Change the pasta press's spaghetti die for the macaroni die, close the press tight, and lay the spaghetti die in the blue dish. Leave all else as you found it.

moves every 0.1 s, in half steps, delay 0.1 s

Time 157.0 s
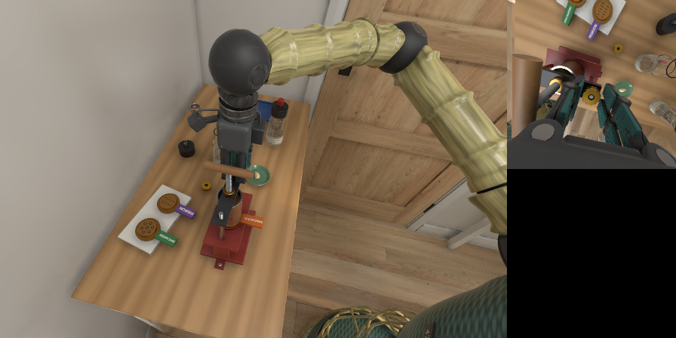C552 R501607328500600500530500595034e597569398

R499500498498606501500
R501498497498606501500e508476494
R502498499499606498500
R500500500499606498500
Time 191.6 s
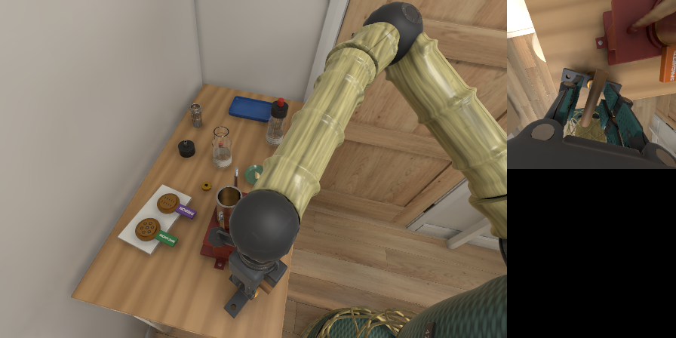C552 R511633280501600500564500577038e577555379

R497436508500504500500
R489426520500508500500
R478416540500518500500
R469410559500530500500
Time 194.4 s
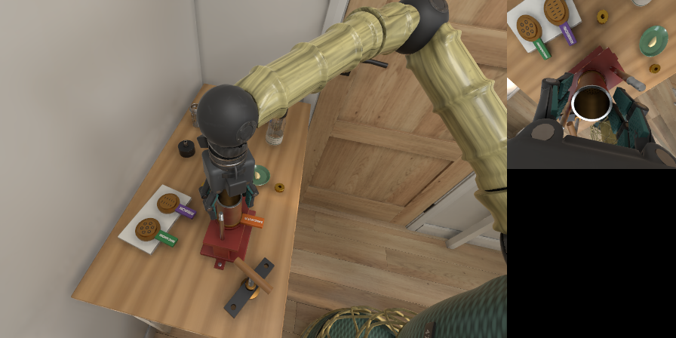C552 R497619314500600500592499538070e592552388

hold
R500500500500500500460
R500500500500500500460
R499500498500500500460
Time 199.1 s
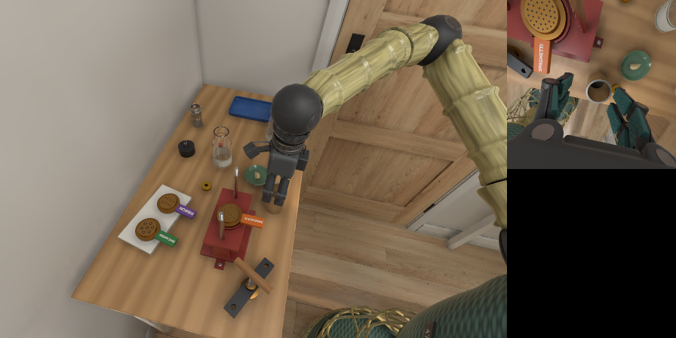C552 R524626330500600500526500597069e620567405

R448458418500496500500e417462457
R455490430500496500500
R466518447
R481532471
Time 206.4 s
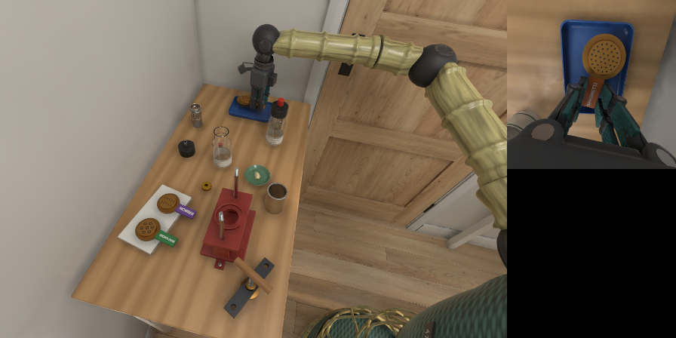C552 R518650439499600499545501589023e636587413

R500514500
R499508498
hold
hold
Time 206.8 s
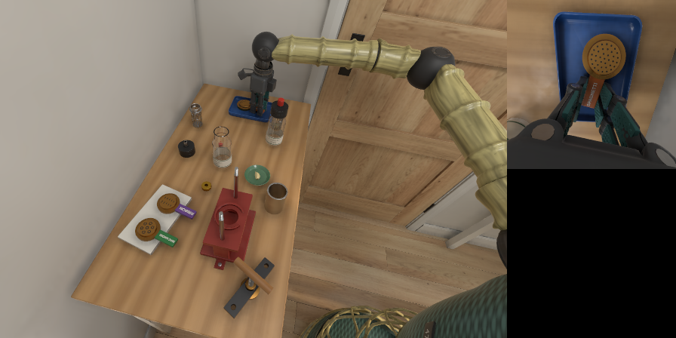C552 R518654439499600499545501589023e636589413

hold
R501498497500500500514
hold
hold
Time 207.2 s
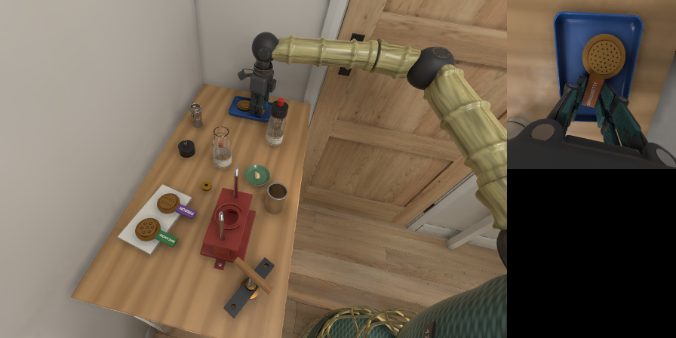C552 R518654439499600499545501589037e636589413

hold
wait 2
R499480498500500500504
R497460497
R487458484
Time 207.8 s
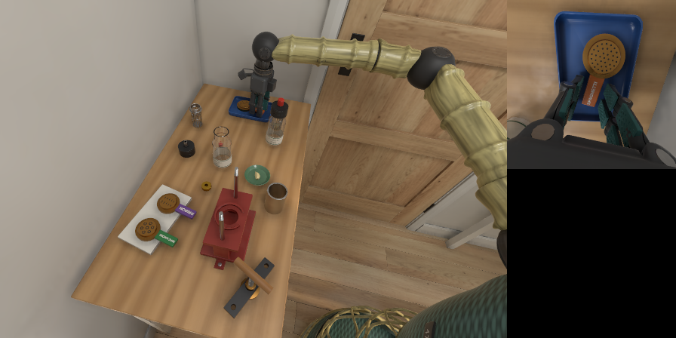C552 R518653439499600499545501589041e636588413

R468466466
R445468443
R428466422e434482487
R418464409502498499500e428484483
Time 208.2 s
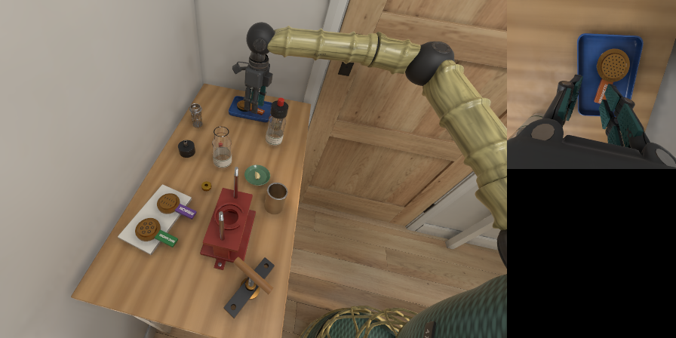C552 R511645432499600499545501589042e631585412

R415468408
R418472409
R419474406
R419480402498498501500
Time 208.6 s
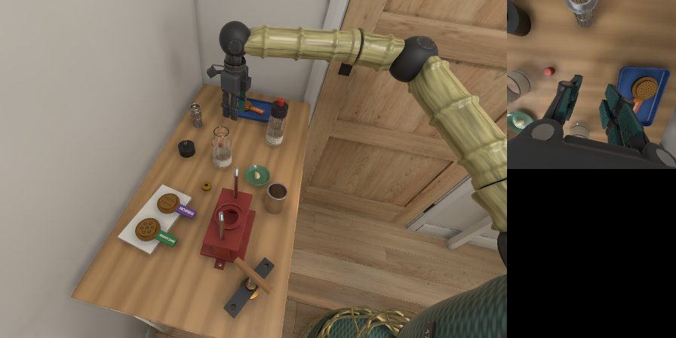C552 R493638413500600500545500589042e614580407

R422486399
R428496398500498500500
R435502393
R442504385501496502500e438498468
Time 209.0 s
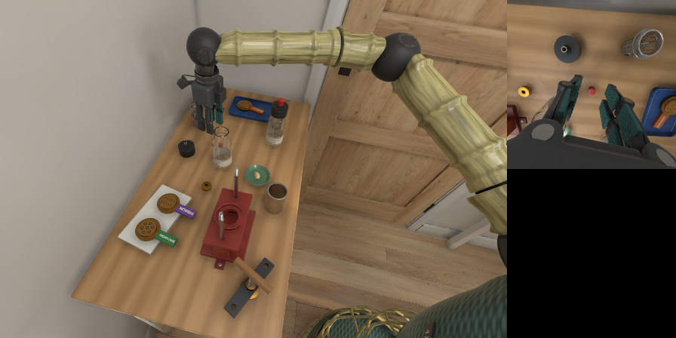C552 R478635394500600499544501590042e597577400

R452500382e443498468
R465502378
R475504376
R481506373500498500500
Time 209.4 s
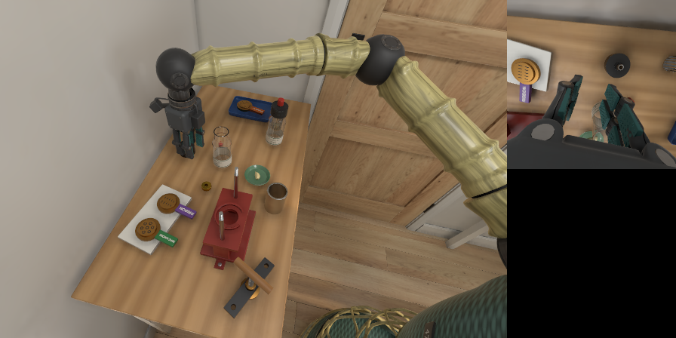C552 R466636365499600500542500591042e584575392

R482506377
R484506376
R486508376
R489510377
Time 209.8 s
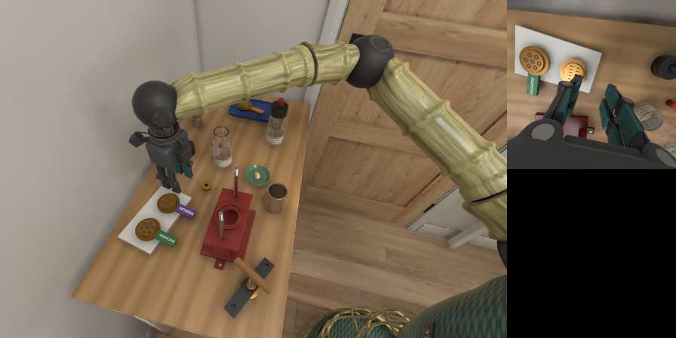C552 R462637338499600501541500591042e573573384

R489512383498498501500
R491512402
R495514426
R498518460
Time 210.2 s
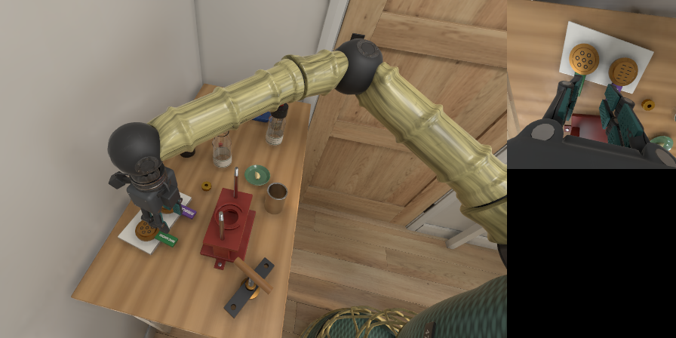C552 R460640315499600500541500591042e563572375

R498522486
R499514498
hold
hold
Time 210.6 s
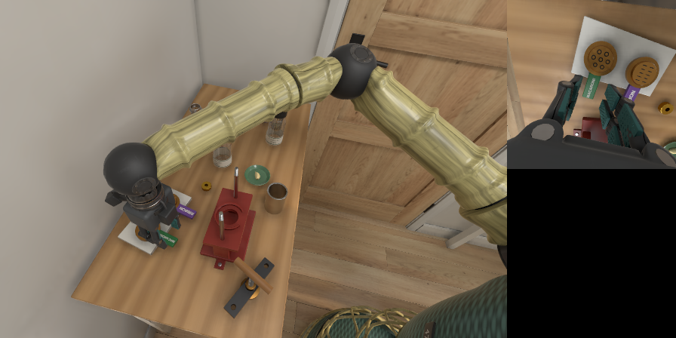C552 R459644307499600500541501591042e560573373

R500500500
hold
hold
R500500500
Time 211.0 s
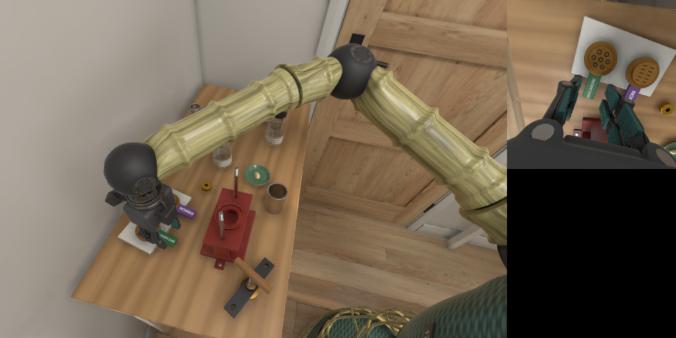C552 R459644307499600500541501591042e560573373

hold
R501502502
hold
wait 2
R501510497
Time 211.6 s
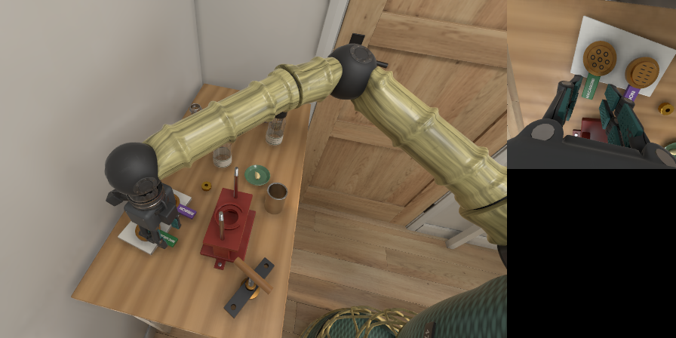C552 R459644308499600500541501591042e561574373

R503522497499500498500
R505532496
R503532497e494522502
R501526497500502500500
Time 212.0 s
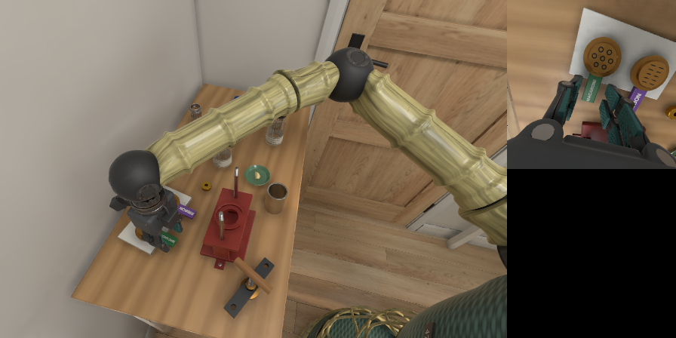C552 R460649307500600499541501591041e560576373

R502518499
R502508499
hold
R499500498500500500492
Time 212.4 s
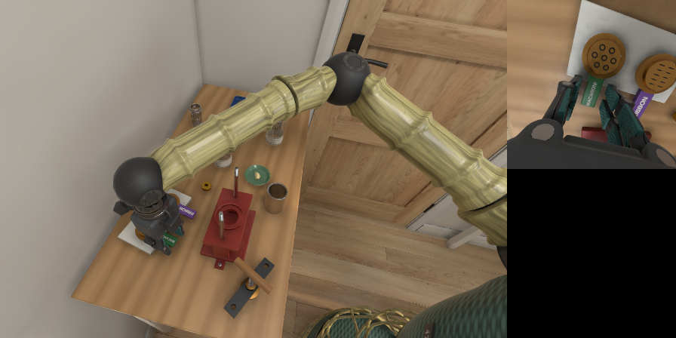C552 R460653307500600499541501591042e560578374

hold
R500500500
hold
R500500500500500500466
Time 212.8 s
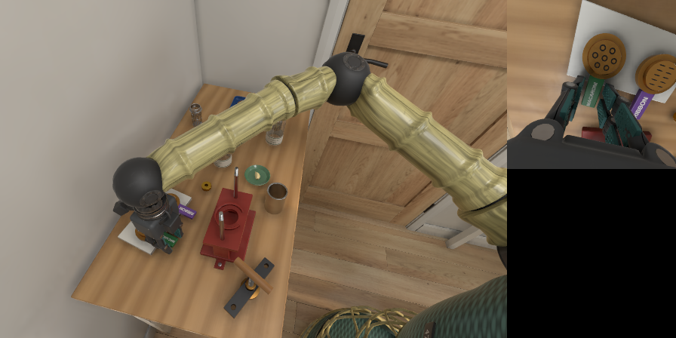C552 R460653307500600499541501591034e560578374

hold
hold
hold
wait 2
R503478501
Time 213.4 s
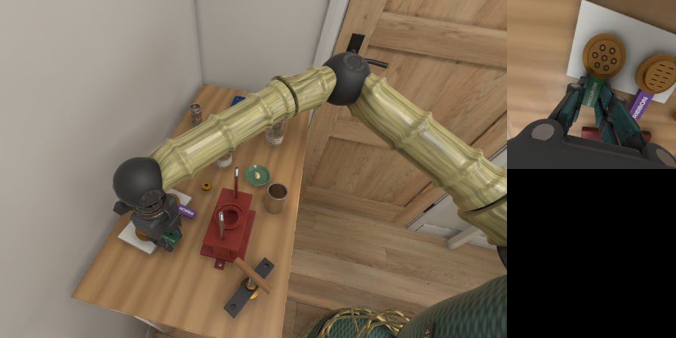C552 R460653307500600499541501591023e560578374

R506452504500498500500
R520420516
R538400527502496499500
R554394534500494500500
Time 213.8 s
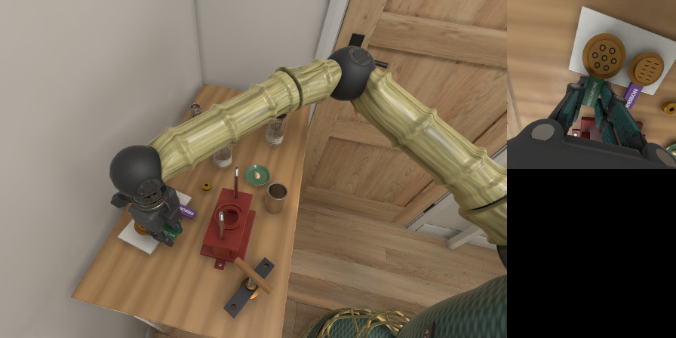C552 R461646308501600499541501591023e562574375

R567400534500492500500
R580410529500492500500
R593420519500492500500
R603436502502490499500
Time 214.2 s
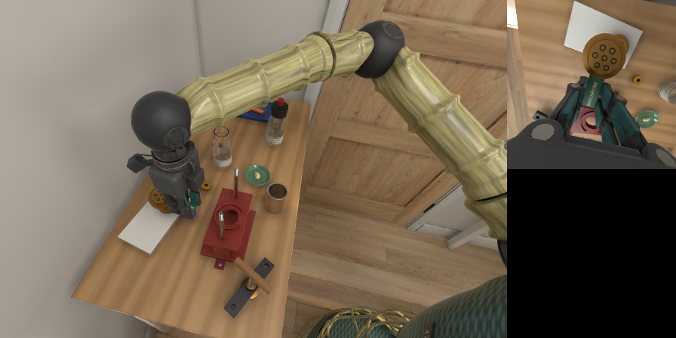C552 R476622315500600499536501593023e576563383

R610456488502488499500
R610488477499488498500
R603518476499488498500e552512534
R581548481499490498500
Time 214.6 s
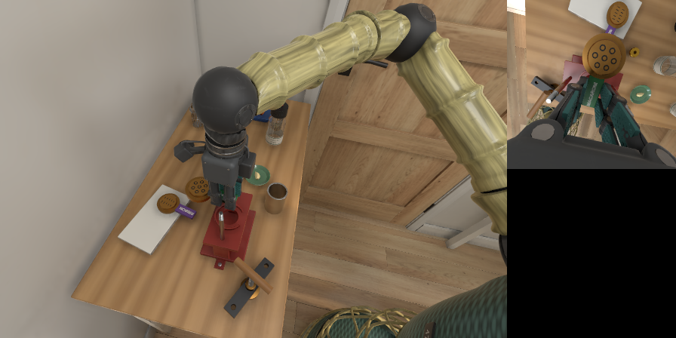C552 R499613314500600500528501596023e592558391

R555564487499492498500
R528558495
R510540498
R502518499
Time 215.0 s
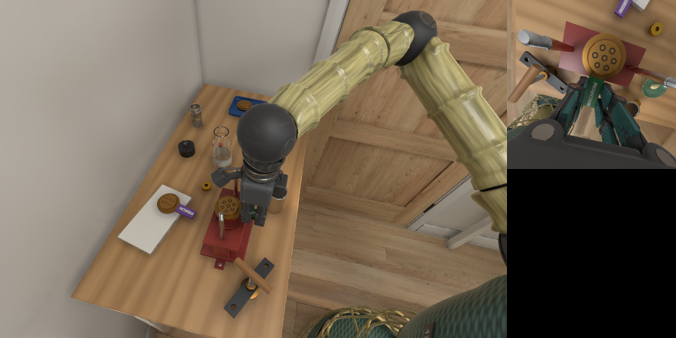C552 R512625311501600499522501597023e598564396

R499504498501500502500
hold
hold
R501506502
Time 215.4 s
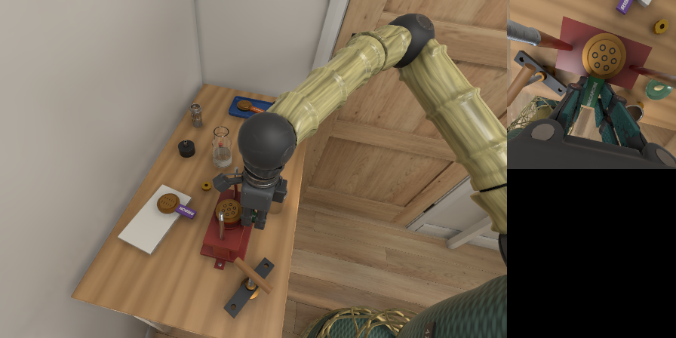C552 R512627311500600499522501597023e597565396

R501514502501500502500
R501516502
R500514500
R500512500
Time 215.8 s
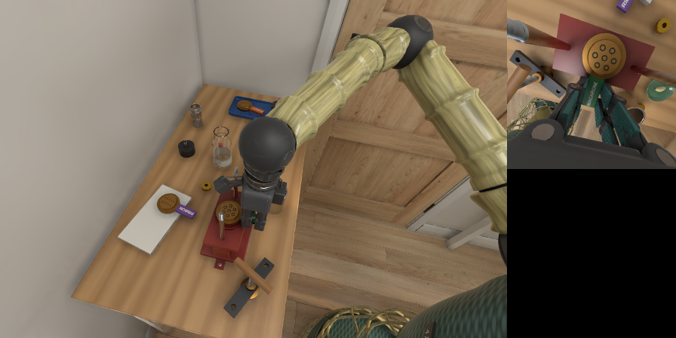C552 R512630311500600500522500597023e597566397

R499510498
R499506498
R498506501
hold
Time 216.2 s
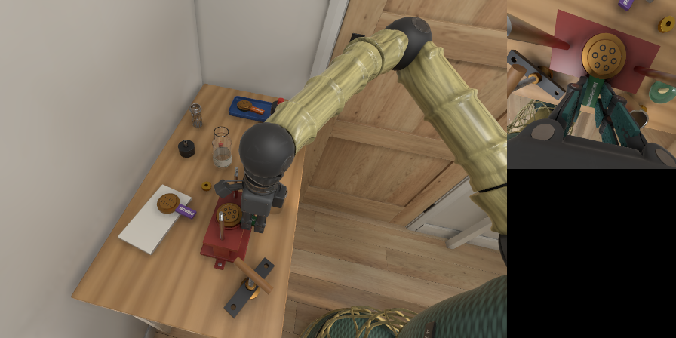C552 R512633311500600500522500598023e597567397

hold
R500502500500500500518
hold
hold
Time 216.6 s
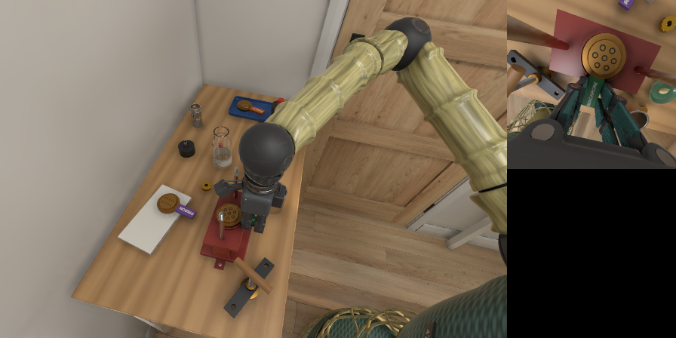C552 R512633311500600499522501598024e597567397

hold
hold
hold
R500482500500500500528
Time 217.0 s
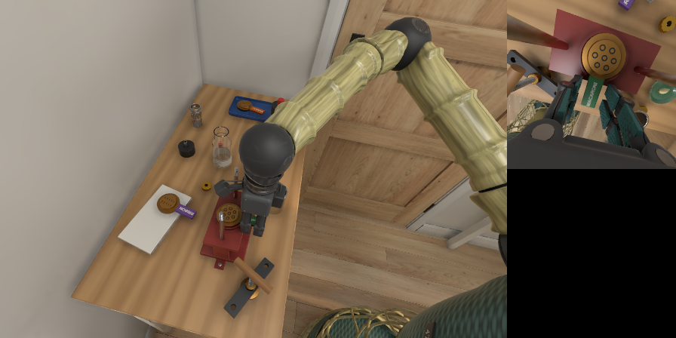C552 R512633311500600499522501598041e597567397

R504464505
R518454527500502500500
R535458552
R553478578500504500500
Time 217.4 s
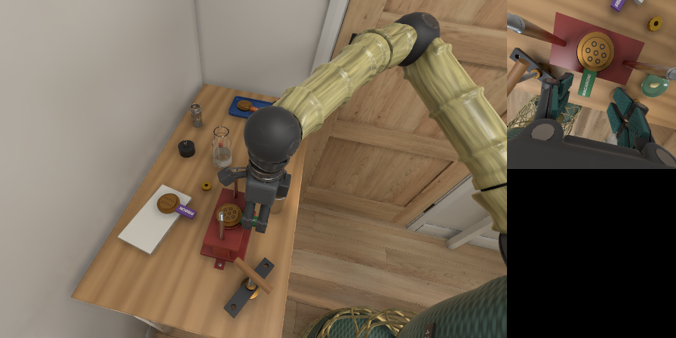C552 R514627314500600500523500597069e601564398

R560504590500504500500e599530543
R554528581500504500500
R539544561
R520546531
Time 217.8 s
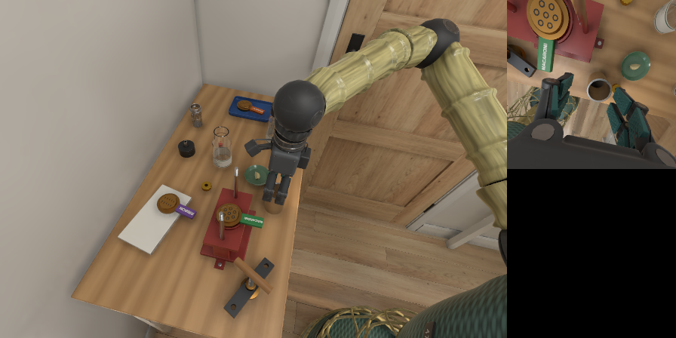C552 R527628333499600499526501597070e621569406

R507536510
R500518500
R499506498
hold
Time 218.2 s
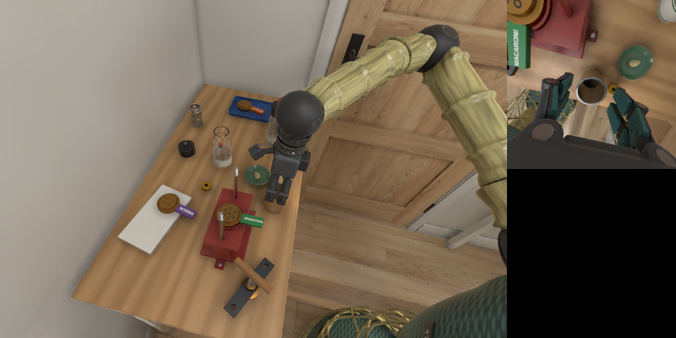C552 R528634336499600499526501597070e625573408

hold
hold
hold
R499498498
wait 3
R499512498
R499526498499502498500
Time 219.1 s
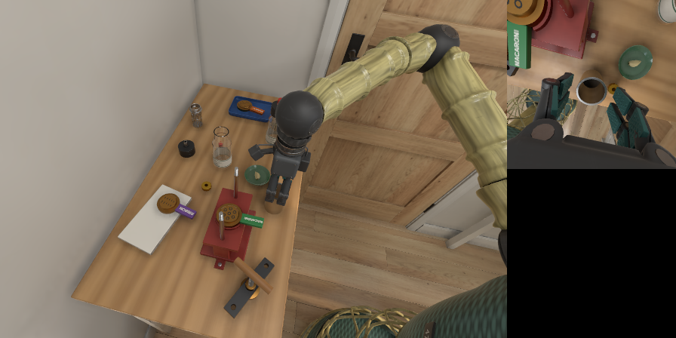C552 R528634336499600499526501597070e625573408

R500536500
R500536500
R500530500
R500520500
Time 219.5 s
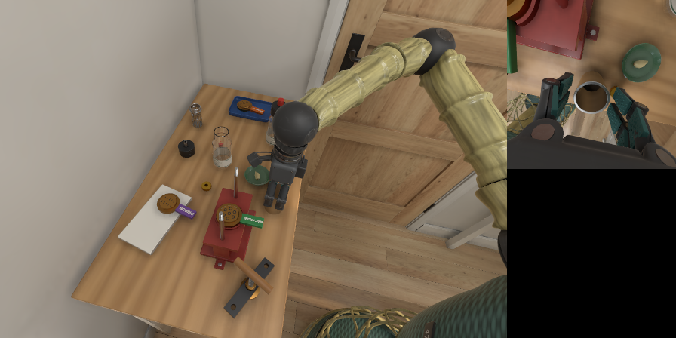C552 R528641335500600499526501596070e624576409

hold
R499502498
R499500498500500500494
hold
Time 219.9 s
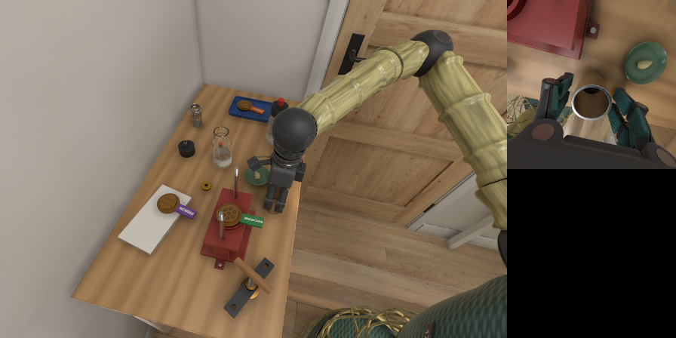C552 R528644335500600499526501596070e624577409

hold
hold
R500500500500500500460
R500500500500500500460
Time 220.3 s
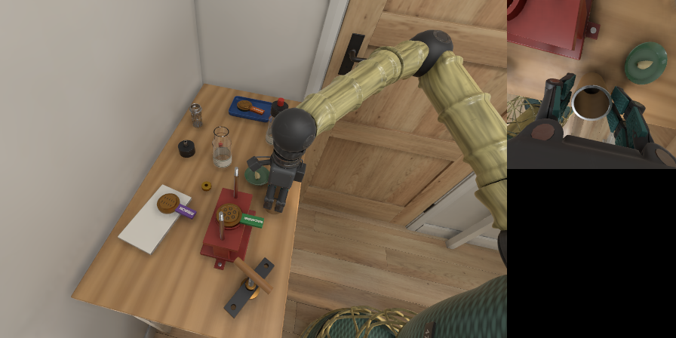C552 R528644335500600499526501596064e624577409

R499500498500500500460
R499500498500500500490
R499500498500500500490
R500500500500500500490
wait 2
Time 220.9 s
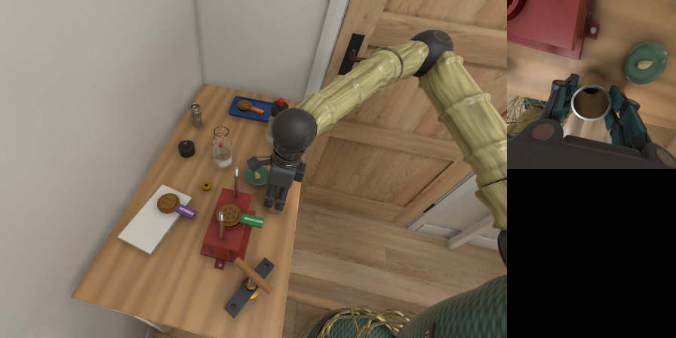C552 R528644335500600499526501596053e624577409

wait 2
R500476496500504500500e499494498
R499452492500516500500e498482494
R494434481500548500500e491464489
R491422469500578500500
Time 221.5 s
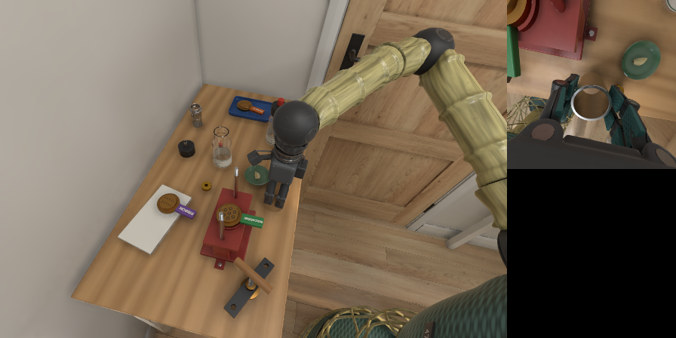C552 R528638334500600499536501593053e624575408

R483408455500578500500
R472398445500562500500
R449402446500550500500
R426416449500540500500
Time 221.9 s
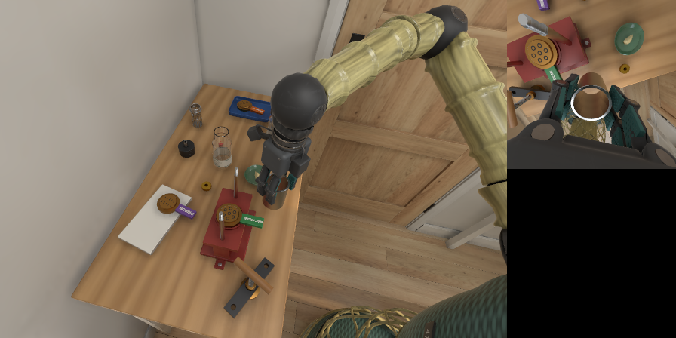C552 R524620326500600499576501565053e618561402

R408442457500532500500e415458449
R403464466500526500500
R418496476500520500500
R442522486501514502500
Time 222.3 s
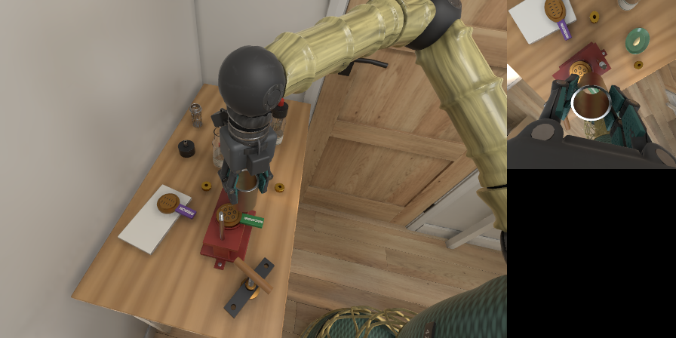C552 R503607316501600499591499542053e600551391

R471536493
R491532499
R501518502
R503506501
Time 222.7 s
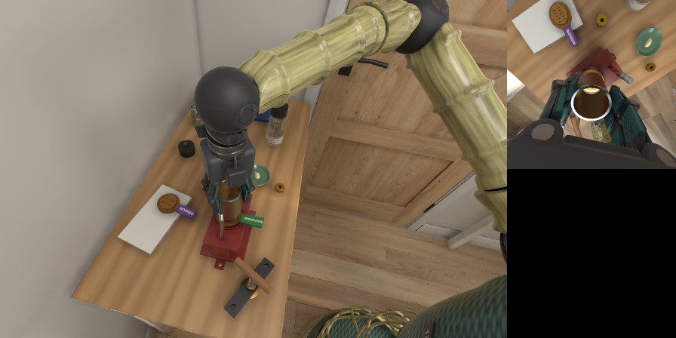C552 R497614315500600500593500538053e593552388

hold
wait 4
R502498499
hold
hold
